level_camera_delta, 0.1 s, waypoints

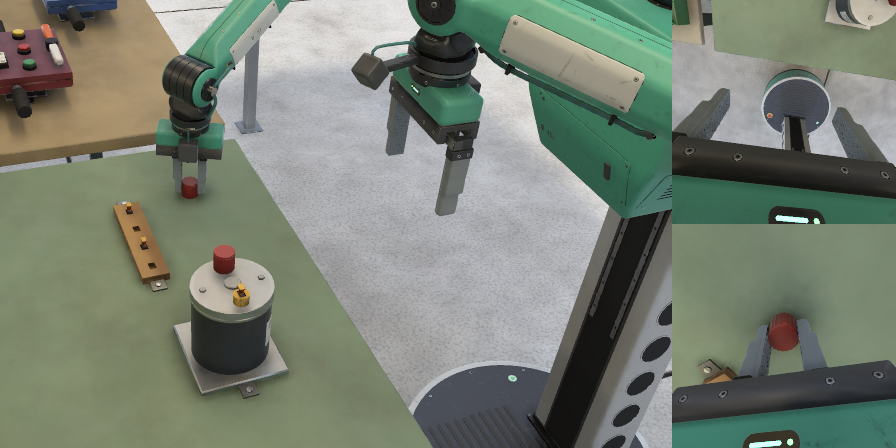R -174 891 1264, -1 100 1, 100 1 3, 28. L 144 513 788, 0 100 0, -39 0 92, 110. Camera 914, 6 60 80, 100 -10 0

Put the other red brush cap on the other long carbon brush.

R500494499499501500472 L500500500500499500500
